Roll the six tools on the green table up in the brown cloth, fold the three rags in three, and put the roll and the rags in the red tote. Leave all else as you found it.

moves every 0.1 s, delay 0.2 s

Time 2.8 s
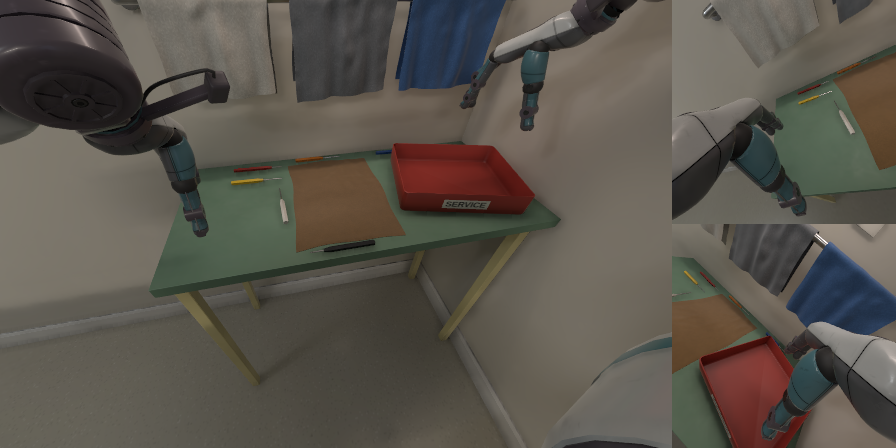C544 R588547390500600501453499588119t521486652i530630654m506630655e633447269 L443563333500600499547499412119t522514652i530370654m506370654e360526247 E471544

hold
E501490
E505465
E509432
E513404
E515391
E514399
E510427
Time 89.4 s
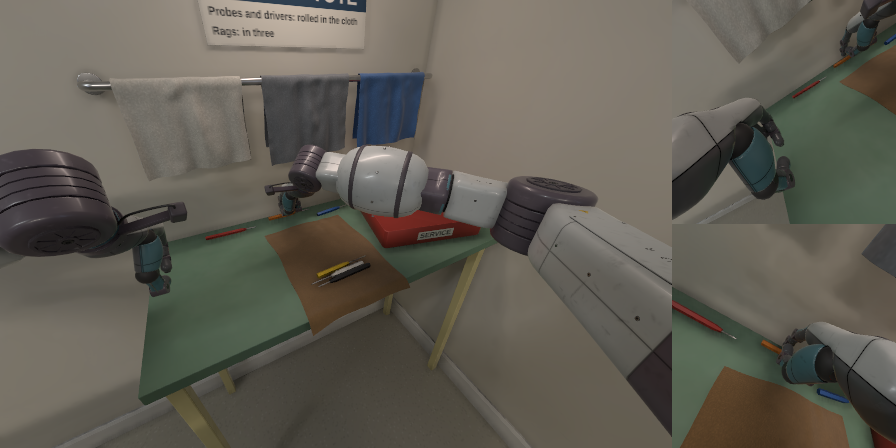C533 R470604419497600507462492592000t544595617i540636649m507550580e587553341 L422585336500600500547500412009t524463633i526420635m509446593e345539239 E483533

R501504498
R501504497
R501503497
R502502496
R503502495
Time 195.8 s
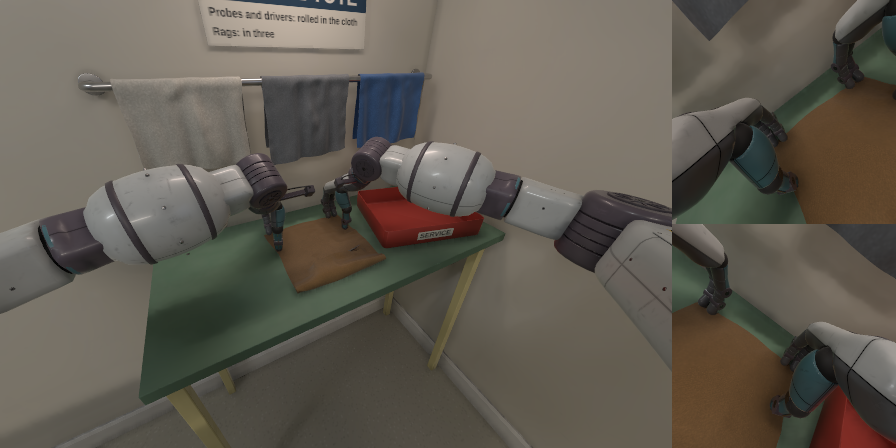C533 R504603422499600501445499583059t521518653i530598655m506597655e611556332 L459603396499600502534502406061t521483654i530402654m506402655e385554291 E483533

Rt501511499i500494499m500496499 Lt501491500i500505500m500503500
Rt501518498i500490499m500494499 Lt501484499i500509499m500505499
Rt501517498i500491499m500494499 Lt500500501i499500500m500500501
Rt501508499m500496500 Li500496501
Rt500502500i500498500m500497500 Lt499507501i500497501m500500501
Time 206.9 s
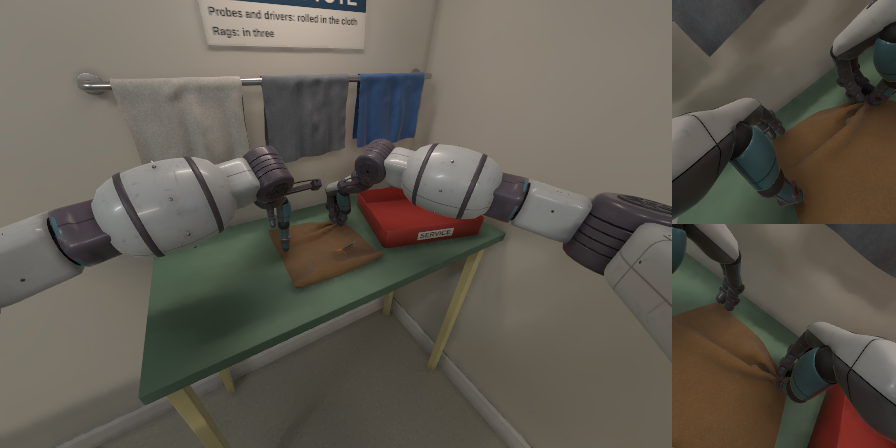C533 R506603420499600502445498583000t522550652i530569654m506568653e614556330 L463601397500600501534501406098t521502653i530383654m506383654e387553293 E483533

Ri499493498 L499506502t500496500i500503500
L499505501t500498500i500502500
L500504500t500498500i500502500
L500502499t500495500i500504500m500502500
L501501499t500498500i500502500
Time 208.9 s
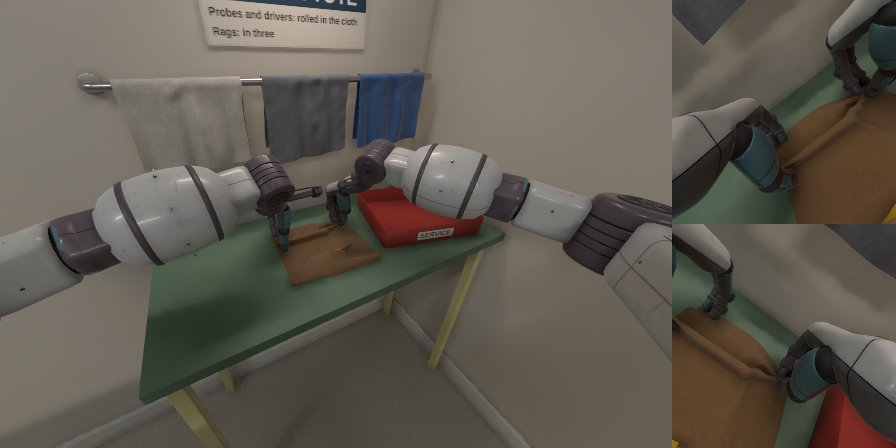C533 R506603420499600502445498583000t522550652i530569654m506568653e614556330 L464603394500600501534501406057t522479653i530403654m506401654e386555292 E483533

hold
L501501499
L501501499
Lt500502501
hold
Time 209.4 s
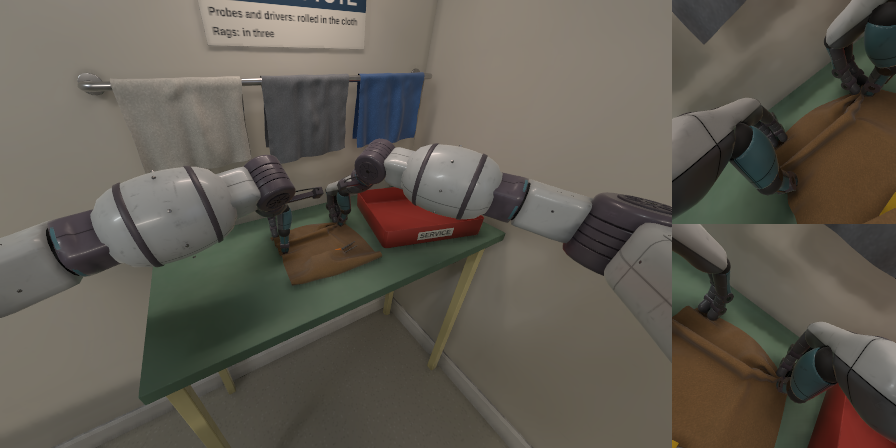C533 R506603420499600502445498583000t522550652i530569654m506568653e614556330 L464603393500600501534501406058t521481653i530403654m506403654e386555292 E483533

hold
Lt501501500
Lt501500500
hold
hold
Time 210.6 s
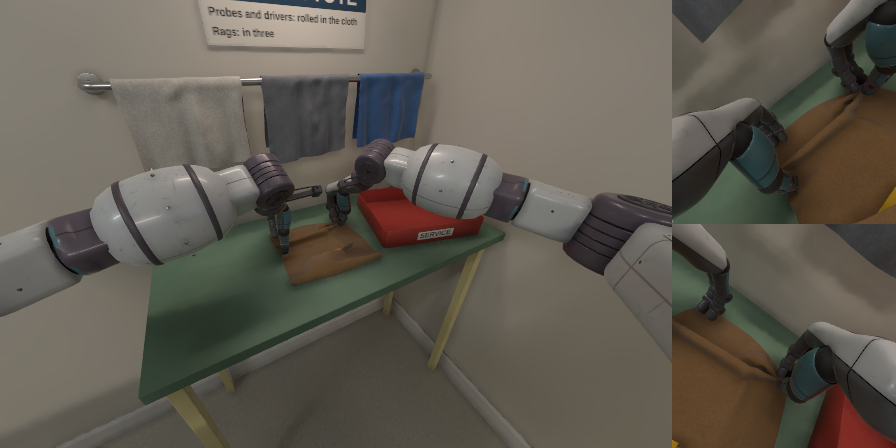C533 R506603420499600502445498583000t522550652i530569654m506568653e614556330 L464603392501600498534498406056t522480653i530403654m506403654e386555292 E483533

L498500503t500490499i500507499m500504499
L498501504499500500500t499503501i500500501m500501500
L499501504t499504501i500499501
L499500504t500497500i500503500m500501500
L498501504t501489498i500508498m500504499
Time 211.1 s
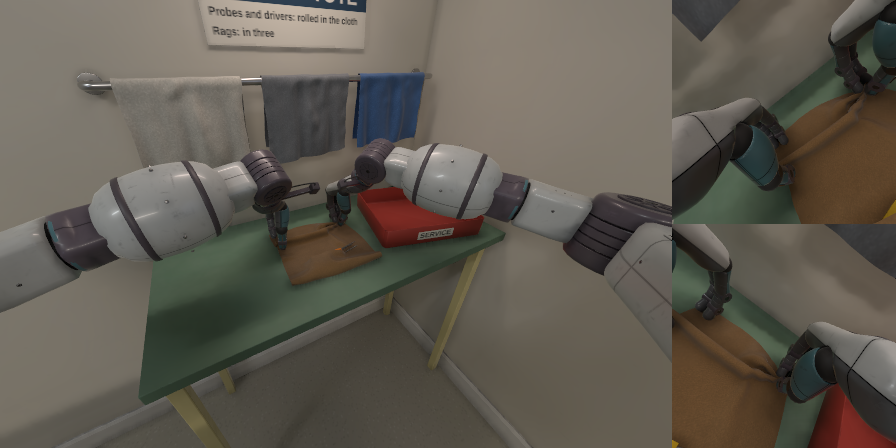C533 R506603420499600502445498583000t522550652i530569654m506568653e614556330 L463603394501600496534496406044t521473653i530410655m506407654e386553292 E483533

L498501504t501488498i500508499m500505500
L498501504t501491498i500506499m500505500
L499500504t500494499i500504500m500504500
L498500504499500500500t500495500i500504500m500504500
L498500504t500496500i500504500m500503500
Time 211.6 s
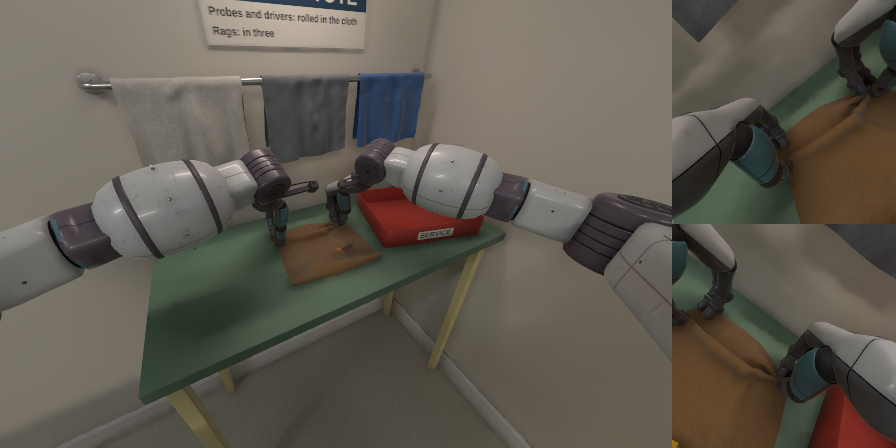C533 R506603420499600502445498583000t522550652i530569654m506568653e614556330 L462603396501600496534496406022t523459650i530420653m506413653e387553293 E483533

L498500504t500496500i500504500m500504500
L499501504500500499500t500496499i500504499m500504499
L498501504t500499500i500502500m500503500
L498501504499500500500t499510503i500496502m500500501
L498500504499500500500t499510503i500494502m500497501
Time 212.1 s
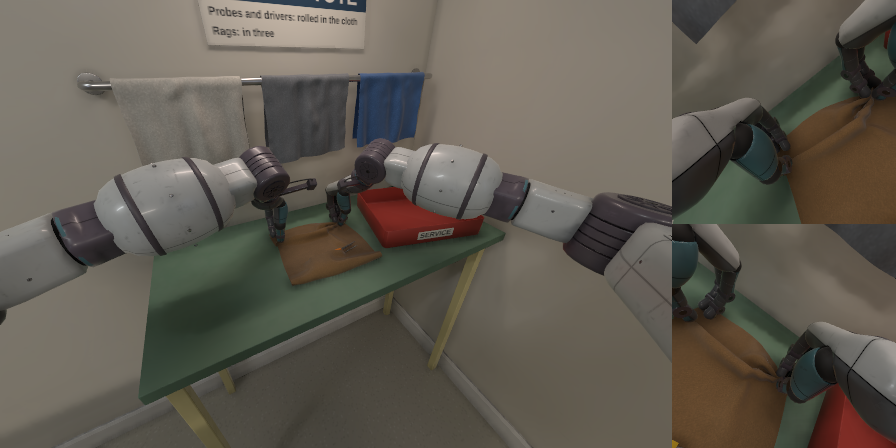C533 R506603420499600502445498583000t522550652i530569654m506568653e614556330 L461603397502600495534495406011t523454650i530425653m506418653e388553293 E483533

L499500504t499501501i500499500m500500501
L498501504t500491498i500505498m500503499
Lt500492498i500505499
Lt500497499i500502500m500501500
Lt500502501i500499501m500499501
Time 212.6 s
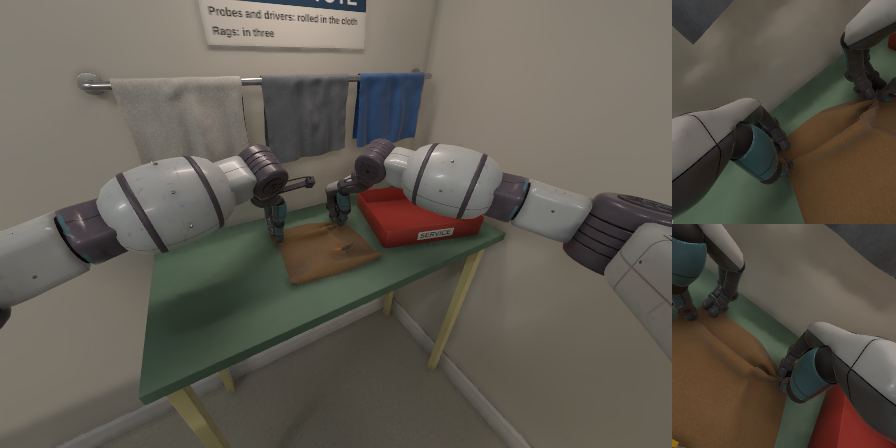C533 R506603420499600502445498583000t522550652i530569654m506568653e614556330 L460603399502600494534494406011t522455651i530426653m506420653e389554294 E483533

Lt500504501i500498501
L500500501
Lt500502501
Lt500502501i500499500
hold
L500500500499500500500
L500500500498500499500t500501500
L499500501497500499500
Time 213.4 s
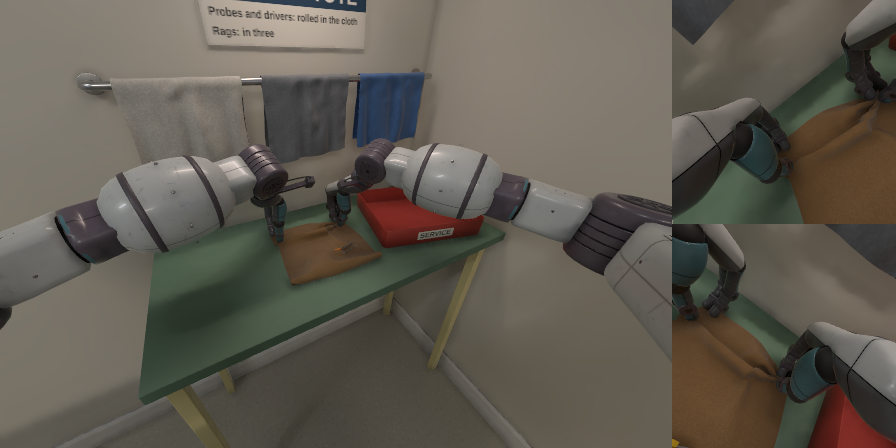C533 R506603420499600502445498583000t522550652i530569654m506568653e614556330 L460603399502600494534494406016t522459653i530424654m506420654e389553294 E483533

L499500501496500499500
L498500501496500498500
L498500501496500498500
L498500500496500498500t500501500i500499500
L499500501497500499500t500503500i500497500
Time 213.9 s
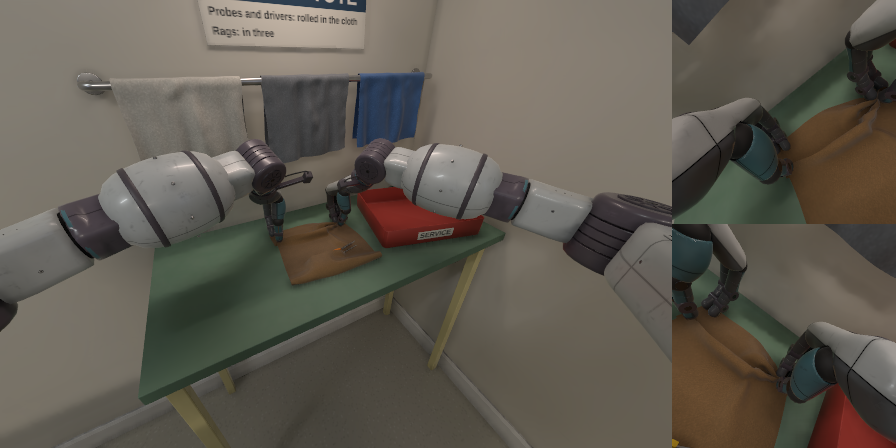C533 R506603420499600502445498583000t522550652i530569654m506568653e614556330 L460603399505599487534486407017t521460653i530424654m506420654e390553295 E483533

L499500501t500506501i500495501m500498501e501495501
Rt501509497 L499500500t500507501i500494501m500497501
Lt500505500
L499501499501500501500t500506500i500495500m500496500
L500501500502500501500t500502500i500498500m499499500
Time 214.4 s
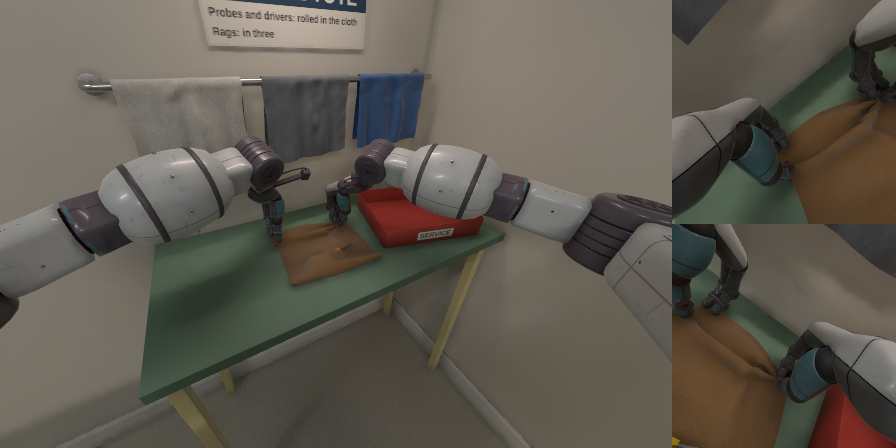C533 R506603420499600502445498583000t522550652i530569654m506568653e614556330 L459602399506599485534484407028t521466653i530418655m506417655e390552295 E483533

L500501500502500501500t500504500i500495500m499496500
Lt500501500m500498500
L500501500501500500500t500505500i500492500m500494500
L500501500502500500500t500502500i500496500m500498500
Lt500504500i500494500m500496500
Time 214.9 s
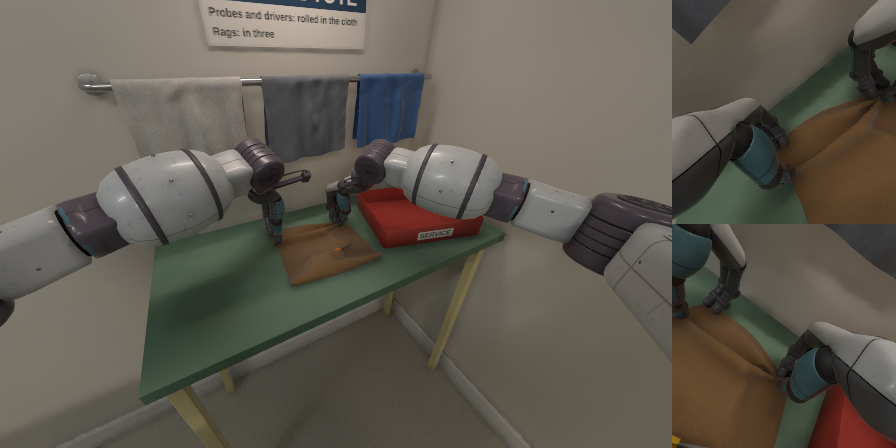C533 R506603420499600502445498583000t522550652i530569654m506568653e614556330 L459602399504599487534487407037t521470653i530413654m506413655e390552294 E483533

L500501499501500501500t500502500i500497500m500498500
Lt500505500i500493500m500494500
Lt500503500i500496500m500497500
L499500500501500500500t500505500i500494500m500494500
Lt500503500i500497500m500496499
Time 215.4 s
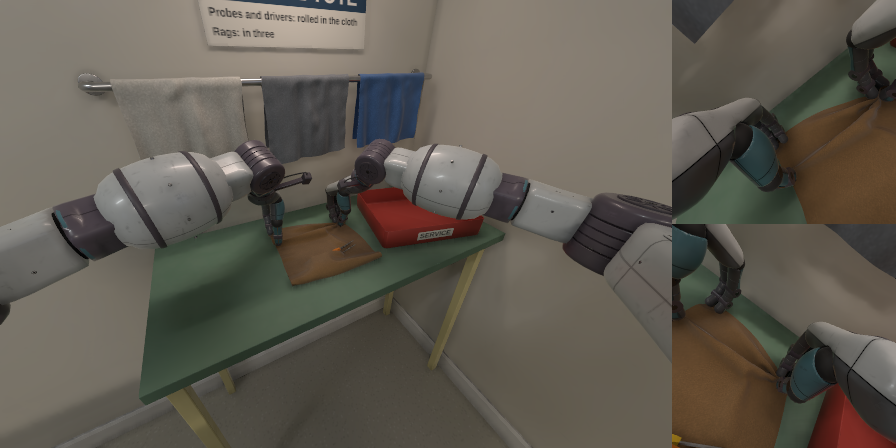C533 R506603420499600502445498583000t522550652i530569654m506568653e614556330 L459602399504599490534489407050t521476653i530405654m506406655e389552294 E483533

Lt501505500i500496500m500495500
L500501500t501503500i500500501m500499500
L500501500501500500500t500505500i500497500m500497500
Lt500503500i500499500m500498500
L499501500501500501500t500506500i500495500m500495500
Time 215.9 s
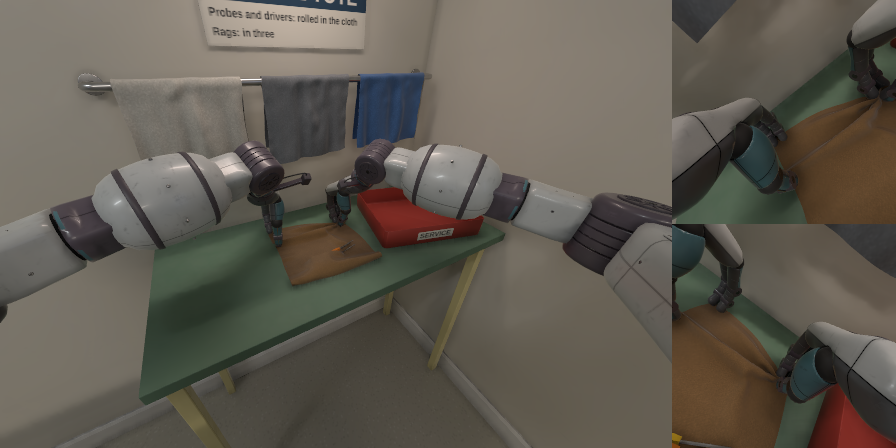C533 R506603420499600502445498583000t522550652i530569654m506568653e614556330 L459602399504600491534491406061t521482653i530401655m506401654e388553293 E483533

Lt500507500i500492500m500494500
L500500500i500492500
Li500494499
hold
Li500501500
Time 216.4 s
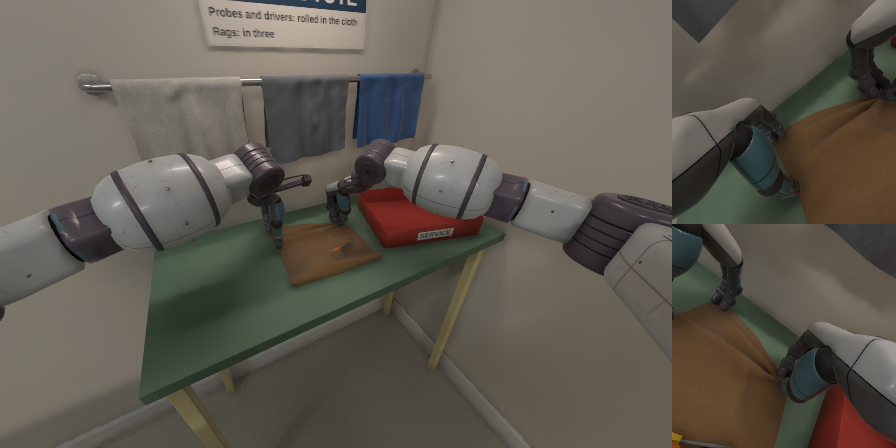C533 R506603420499600502445498583000t522550652i530569654m506568653e614556330 L459602399503600492534492406076t521490653i530392654m505394654e388553293 E483533

hold
Li500503501
Li500502500
L499501500i500501500
L499501501501500500500t500496500i500502500m500501500
L498501501501499500500t500499500
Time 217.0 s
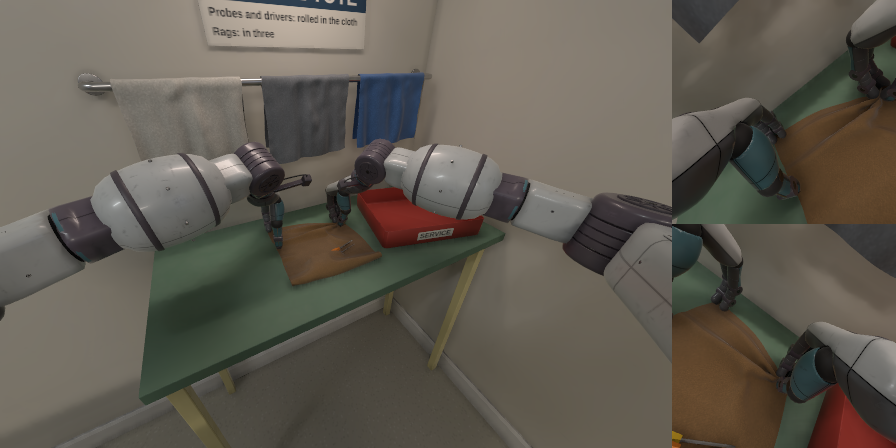C533 R506603420499600502445498583000t522550652i530569654m506568653e614556330 L459602399503600492534492406076t521491653i530394655m505394654e388553293 E483533

L497502502502499501500t500496500i500504500m500503500
L498502502502499501500t500497500i500503500m500502500
L499502502502499501500t500499500i500501500
L500501503t500497500i500503500m500503500
L500501503501499500500t500499500i500501500m501500500
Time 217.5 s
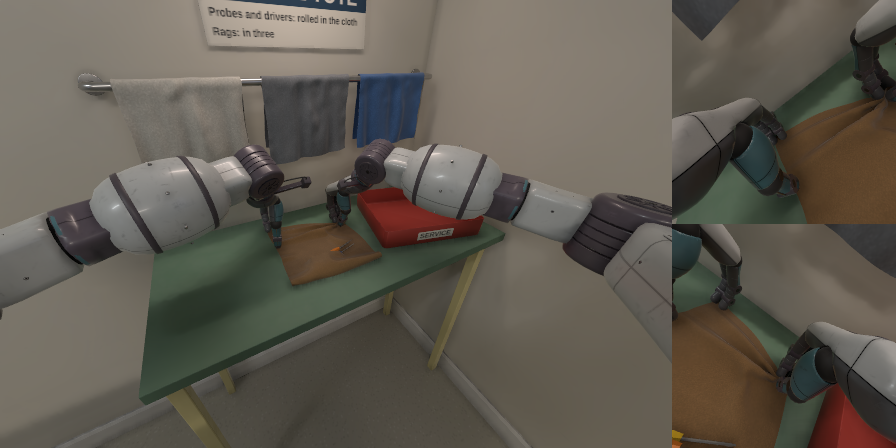C533 R506603420499600502445498583000t522550652i530569654m506568653e614556330 L458603399502600496535495407069t521487653i530397655m506397654e387553293 E483533

L500501503501499500500t500495500i500503500m500501500
L500501503t500498500m500502500
L500501503500499500500t500496500i500505500m500505500
L499501503500498500500t500496500i500505500
Lt500496500i500505500m500505500
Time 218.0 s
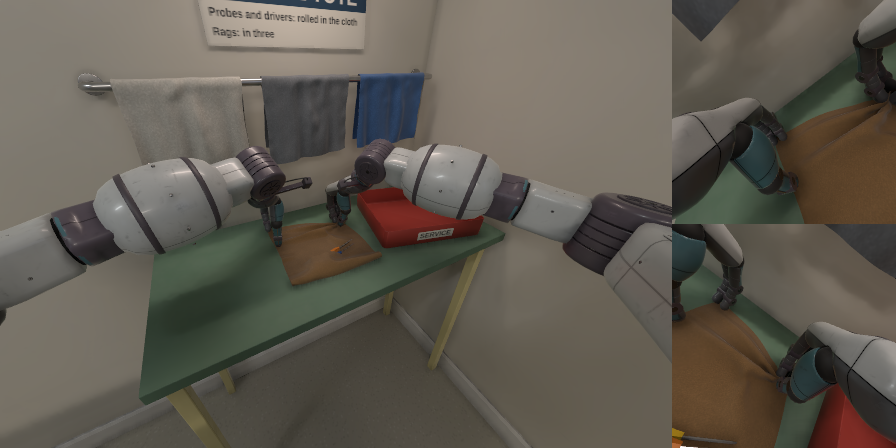C533 R506603420499600502445498583000t522550652i530569654m506568653e614556330 L458603401502600497537496407061t522483653i530401655m506401654e388554293 E483533

L500501502500499500500t500496500i500504500m500504500
L500501503t500496500i500505500m500504500
L500500503500499500500t500496500m500504500
L500500503t500496500i500504500m500504501
L500501503500499500500t500496500m500504501
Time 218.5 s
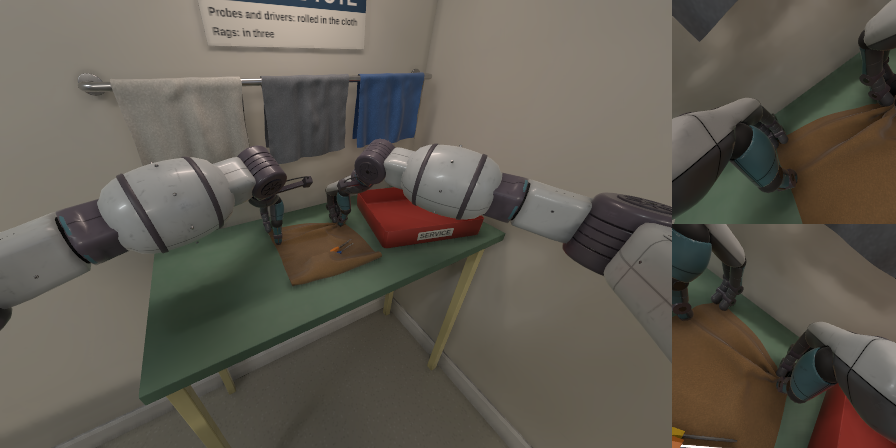C533 R506603420499600502445498583000t522550652i530569654m506568653e614556330 L458603402502600497539497408048t522476653i530409655m506408654e389554294 E483533

L500501503t500495499i500504499m500501499
L500501502500498500500t500490498i500508499m500503499
L499501503t501486497i500510498m500504499
hold
L500500502500499500500t500493499i500505499m500504500
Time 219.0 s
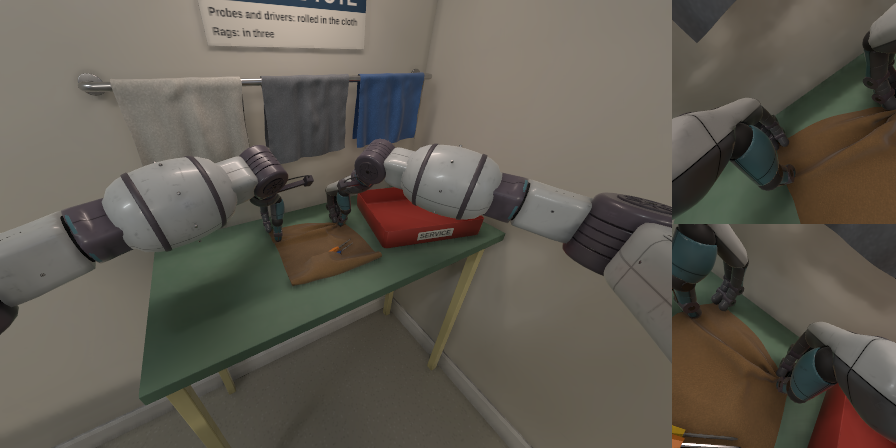C533 R506603420499600502445498583000t522550652i530569654m506568653e614556330 L457603403502600497541497409028t522465652i530419653m506413654e390554295 E483533

L500500502t500496500i500504500m500503500
L500501502501500501500t500496500i500504500m500503500
L500501500503500502500t500499500i500502500m500503500
L500501499503500502500t499499500i500501500m500503500
L500501499503500501500t499502501i500500501e496497498
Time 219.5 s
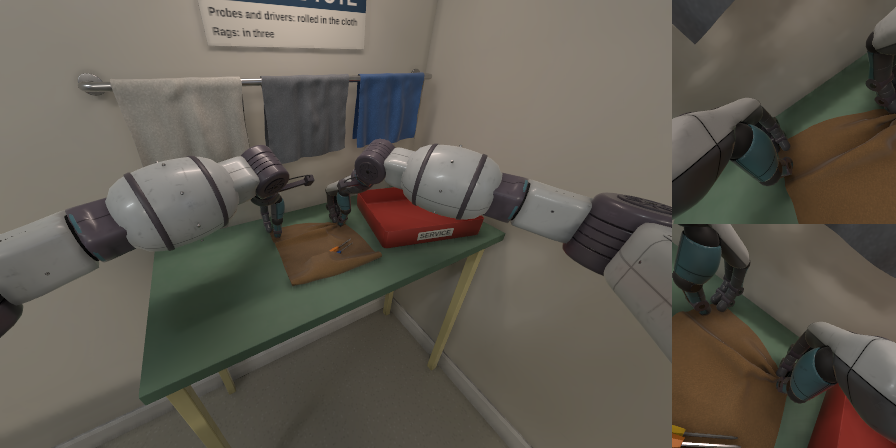C533 R506603420499600502445498583000t522550652i530569654m506568653e614556330 L457603404501600499542499409014t523457651i530425653m506419653e390554295 E483533

L500502500502500501500t500498500i500503500m500502500e498498499
L500501499t500497500m500502500
L502501499501500500500t500499500i500501500
L501501499t500502501
L501501499t500501500m500501500
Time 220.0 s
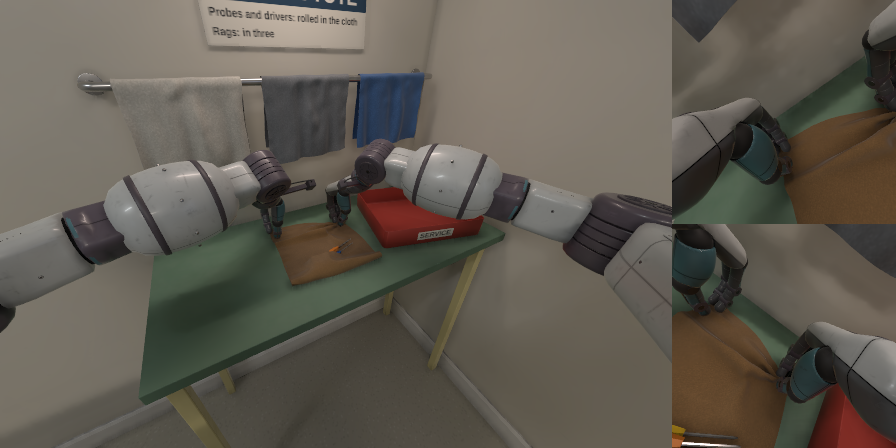C533 R506603420499600502445498583000t522550652i530569654m506568653e614556330 L457604404499600502542503409010t522455651i530428653m506422653e389554294 E483533

L501501498
Lt500502501
L501501499i500499501
Lt499503502m500500501
Lt499504501
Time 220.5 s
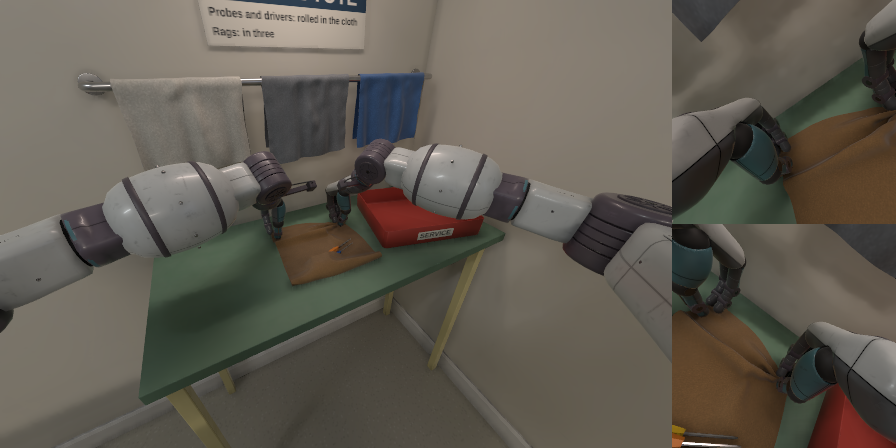C533 R506603420499600502445498583000t522550652i530569654m506568653e614556330 L458604403499600503542503409010t522456651i530427653m506423653e389554294 E483533

L500501500
Lm500501500
hold
Lt500502501
hold
L500500500t500503501i500499500m500499500
L500498500t500504501i500497500m500498500
L501495500t500506501i500494501m500496501
L501491501t500505500i500494500m500496500
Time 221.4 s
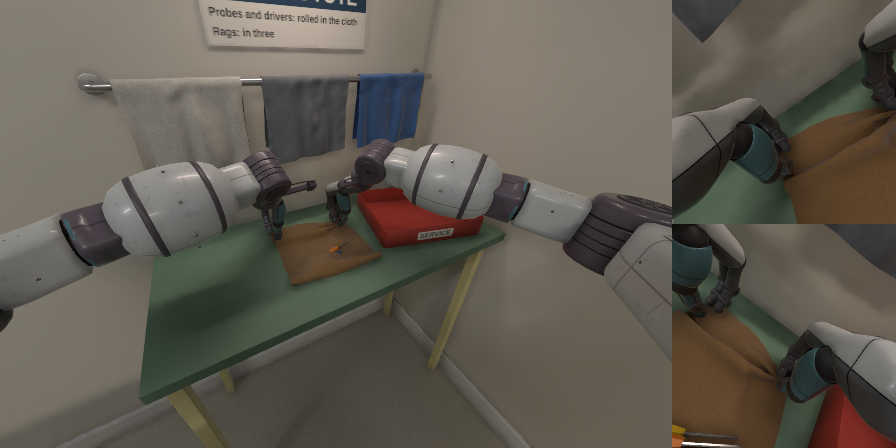C533 R506603420499600502445498583000t522550652i530569654m506568653e614556330 L458603403499600503542503409014t522459653i530426654m506423654e389554294 E483533

L501489500i500496500
L501489499
L502491496500501500500
L505495491499502500500e496494498
L507498487499503500500
